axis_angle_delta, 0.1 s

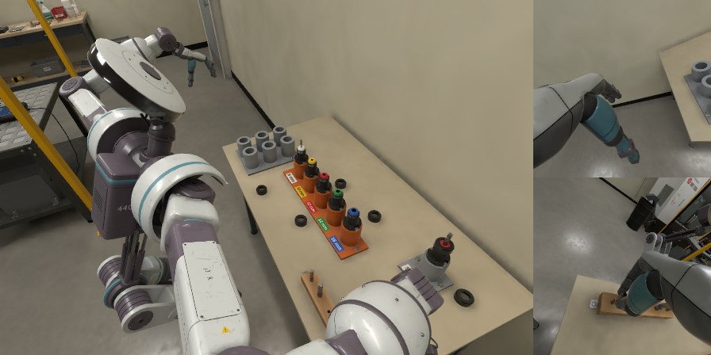R 221 -644 79, 0 0 -100, -77 64 0, 0, tips 21 44 152, 25 69 155, 9 54 83. L 603 587 330, 0 0 -100, -100 0 0, 119, tips 22 14 152, 30 -130 154, 6 -130 154. Camera -47 -740 916, 44 59 -68, 74 -66 -10

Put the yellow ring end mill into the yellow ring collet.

right position: 0.0 0.1 2.7; rotation: -0.03 -0.07 -1.00 0.5; thumb: 0.1 0.8 -0.3; index: 0.2 -0.9 -0.3; middle: 0.0 0.0 -0.3
left position: 0.0 0.0 0.0
